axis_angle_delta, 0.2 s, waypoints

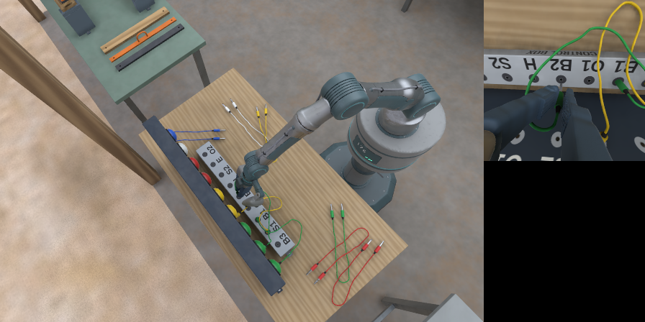R 724 -185 113, 36 -5 -93, 26 96 5, 11. Base. Camera 836 157 1382, -15 -33 -93, -78 61 -9

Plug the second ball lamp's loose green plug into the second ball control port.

position: 0.0 -0.2 -0.7; rotation: 0.54 -0.45 0.71 0.7; gripper: 0.0
base: 0.0 0.0 0.0
